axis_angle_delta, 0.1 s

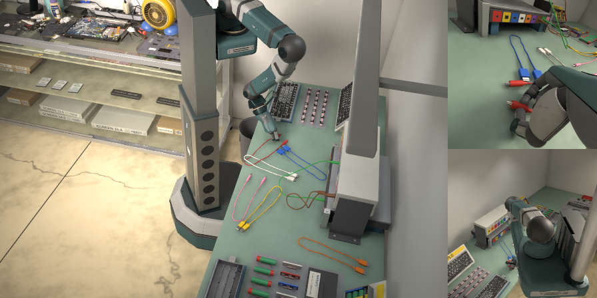R 181 -264 -3, 40 -7 -92, -17 -99 0, 1, tips 17 35 106, 19 57 108, 6 44 63. Base. Camera -495 -1496 1255, 24 68 -69, 95 -33 0

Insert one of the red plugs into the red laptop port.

position: 0.1 0.1 -0.1; rotation: -0.14 -0.73 -0.67 7.0; gripper: 0.0; thumb: 0.1 0.6 -0.3; index: 0.1 -0.5 -0.3; middle: 0.0 0.0 0.0
base: 0.0 0.0 0.0
